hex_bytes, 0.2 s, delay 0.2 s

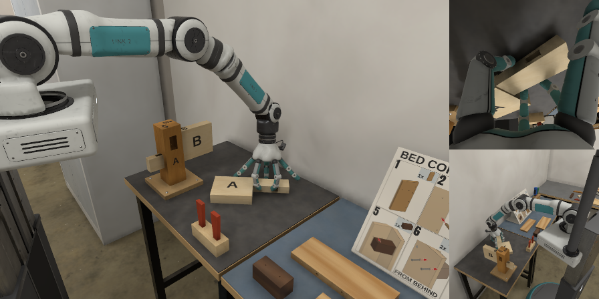R 125 608 954, -3 98 -22, -12 -22 -97, 63, tips 0 -38 147, 111 -36 131, 23 32 147, -23 32 147, -111 -36 131. Base. Camera 1434, -2 44 90, 100 4 0

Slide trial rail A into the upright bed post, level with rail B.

800800800800800800B7A8008707C47DE80D80C79D77C7CD8617797CE81680880A800800800
